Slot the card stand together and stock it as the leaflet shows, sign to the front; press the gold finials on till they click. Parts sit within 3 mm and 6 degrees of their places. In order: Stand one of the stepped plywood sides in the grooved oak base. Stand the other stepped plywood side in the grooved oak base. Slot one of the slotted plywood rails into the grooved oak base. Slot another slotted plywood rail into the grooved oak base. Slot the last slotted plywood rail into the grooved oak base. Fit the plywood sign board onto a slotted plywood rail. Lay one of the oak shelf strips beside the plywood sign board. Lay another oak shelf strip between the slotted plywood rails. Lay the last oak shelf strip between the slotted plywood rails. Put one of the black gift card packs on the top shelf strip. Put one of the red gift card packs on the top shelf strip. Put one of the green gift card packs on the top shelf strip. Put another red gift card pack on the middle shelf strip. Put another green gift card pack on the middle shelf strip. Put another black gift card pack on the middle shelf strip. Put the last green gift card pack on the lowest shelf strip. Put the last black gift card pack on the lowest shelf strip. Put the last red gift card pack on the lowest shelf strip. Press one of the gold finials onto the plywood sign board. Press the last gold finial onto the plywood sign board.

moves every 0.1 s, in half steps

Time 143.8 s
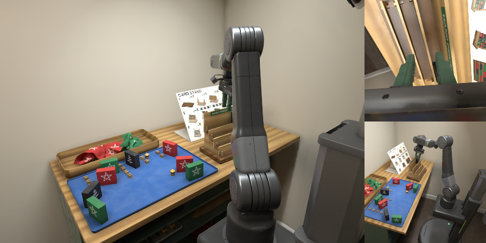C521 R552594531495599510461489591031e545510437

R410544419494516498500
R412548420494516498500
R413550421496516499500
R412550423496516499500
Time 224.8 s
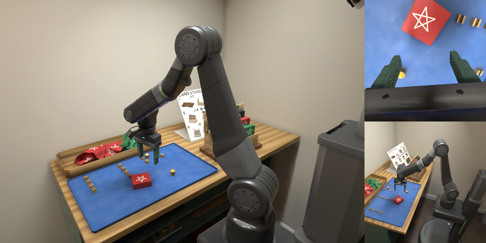C521 R461630469496600504414494551086e511509416

R486534478535428480500
R487524487547442480500
R488514489542458487500
R490510493536468493500
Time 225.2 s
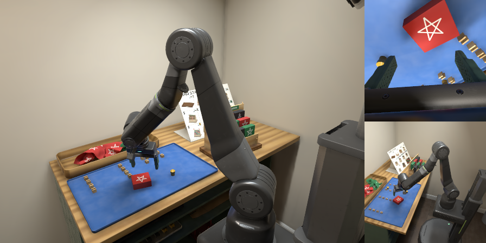C521 R458634467501594533401497512092e505511411

R491510496532470495500
R492510494530470498500
R490510493531472501500
R489508495531472501500
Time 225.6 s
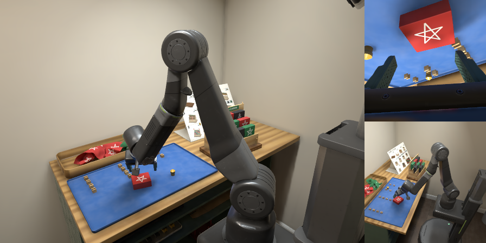C521 R455637465494584554401499490092e502512409

R489508495529472503500
R489508495528472504500
R488506492524474507500
R492502494516482506500
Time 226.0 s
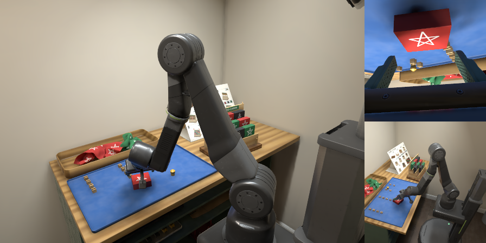C521 R452639464480572566404500471092e500514413

R497500498508492503500
hold
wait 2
R502498501
R502500501
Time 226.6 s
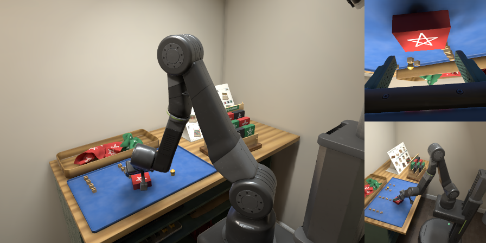C521 R452639464478571567405500469092e499514414

R503512499
R503524499500498500500
R504530501
R503528499
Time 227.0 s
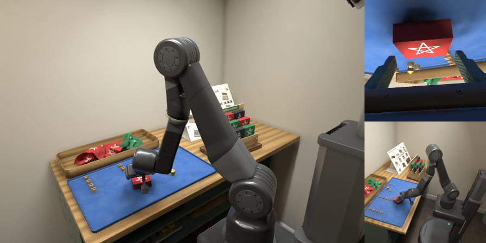C521 R452643464478571567405500468092e496517417

R501524498
R503522499
R502520501
R502518501
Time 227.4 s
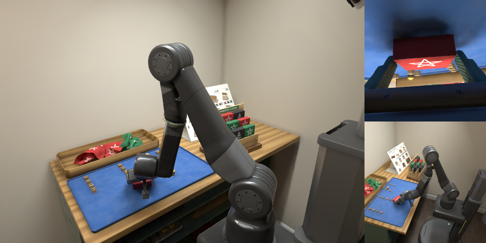C521 R453649464478571567405500468092e492521420

hold
R501502498
hold
hold
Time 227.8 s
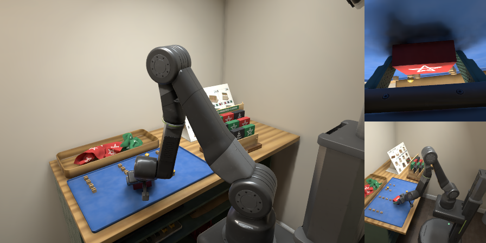C521 R452650464478571567405500468092e491522421

R503498499500500500460
R503498499500500500460
R503498499500500500460
hold
R502500501502500501460
R502500501502500501490
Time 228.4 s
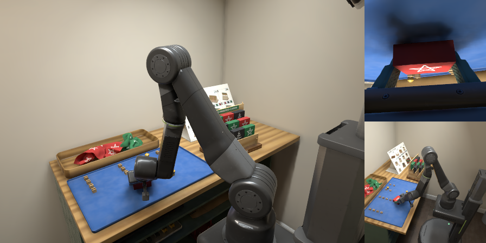C521 R452650464478571567405500468074e491522421

R503496499500500500490
R501478498497500501490
R501460498497500501500
R503462499488500497500
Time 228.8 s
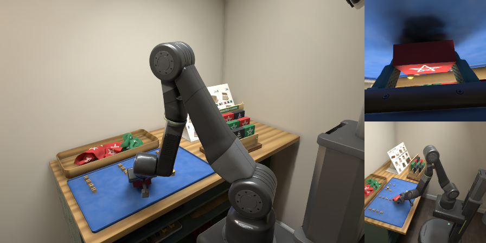C521 R452646464478571566405500468074e495518419

R504474498477500492500
R504478498473502490500
R502480497475500491500
R501488496476500493500
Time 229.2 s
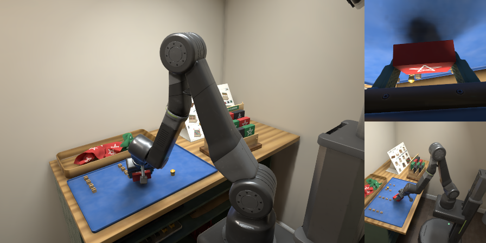C521 R453641463483584552405500468074e502513413

R502494497478500493500
R503498495479500491500
R503498495479500491500
R503496495478500493500
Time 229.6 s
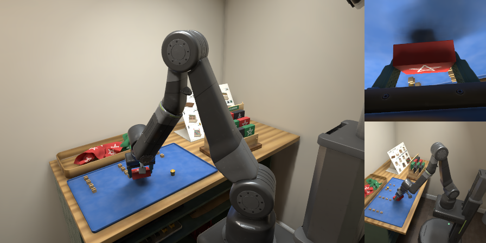C521 R453640463487592538405500468074e503512410

R505496496478502493500
R506498494467502488500
R506500492455500485500
R502498489444500482500
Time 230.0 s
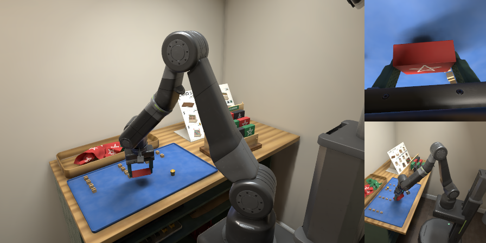C521 R453640462495599515405500469074e502513413

R505498489439500479500
R505496489437500480500
R505496489437500480500
R506494492435500479500
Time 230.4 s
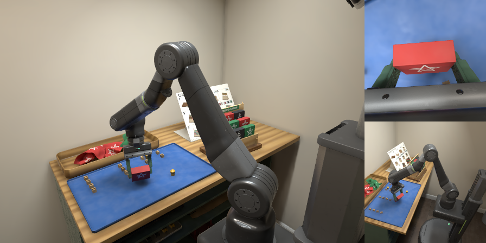C521 R454639459510595470405500469074e495521426

R507494493435500479500
R504500501444500482500
R500512514459500485500
R498520521475500491500
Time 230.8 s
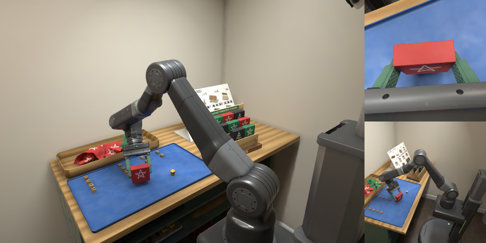C521 R453640460521574436405500468074e486536441

R500520514
R501518506
R502516501
R502512501
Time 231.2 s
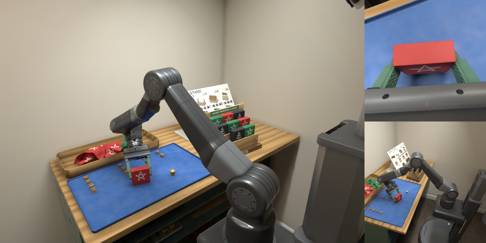C521 R453644462522571433405500468074e483541445

hold
R503500499
hold
hold
R503500499500500500518
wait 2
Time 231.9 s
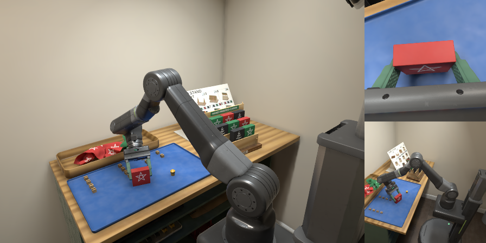C521 R453645462522571433405500469074e483542446

hold
hold
hold
R501490498
R501476498
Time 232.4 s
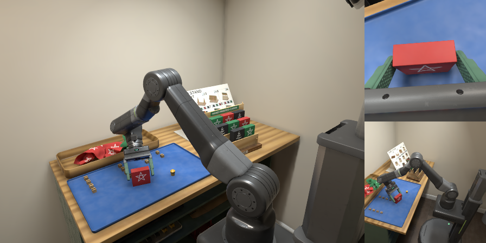C521 R453644462522571433405500469092e483541445

R501466498
R503464499
R503472499
hold
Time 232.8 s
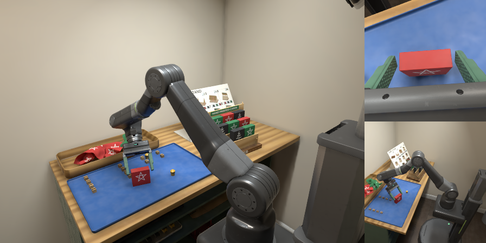C521 R453638462522571433405500468092e486538444

hold
hold
hold
R500480500500500500460
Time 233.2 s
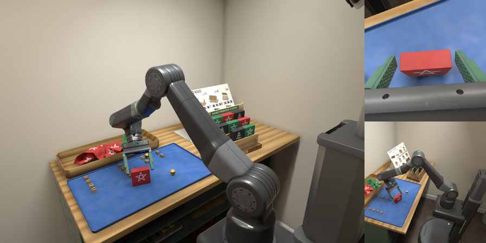C521 R453637462522571433405500469092e486538444

R500460500503502499460
R500446500515514503460
R497444501529530507500
R496460502545544508460
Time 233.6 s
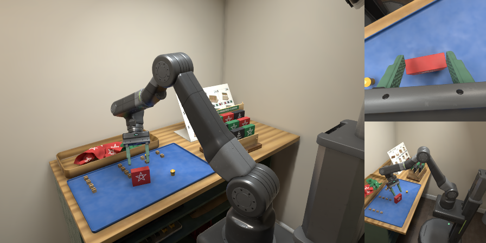C521 R452627462510581442401501484054e493528438

R495482504556554506480
R497494508560560499500
R501498510560560492500
R502502508555562486500
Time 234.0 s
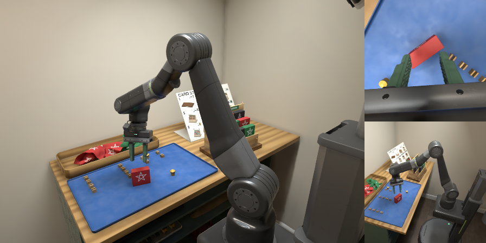C521 R452626464495598481404501528044e505514422

R503502507547564483500
R504504501529572486500
R503504495512580493500
R504504493503584499500
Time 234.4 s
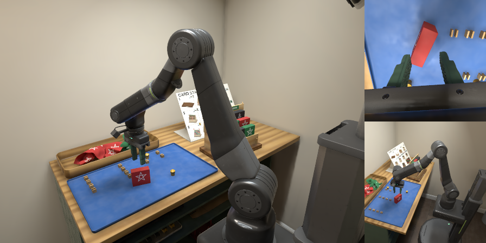C521 R452627464500600500434500575044e506511415

R506504492500578500500
R504502493500560500500
R502500497500540500500
R503500499500520500500
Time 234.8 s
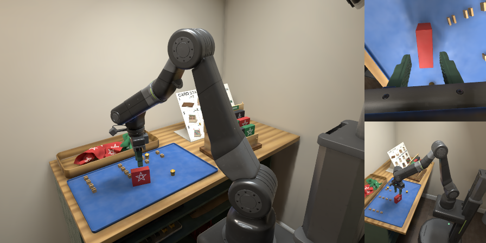C521 R453627463500600500468500595044e507511414

R503500499
hold
hold
R501512498
R501528498
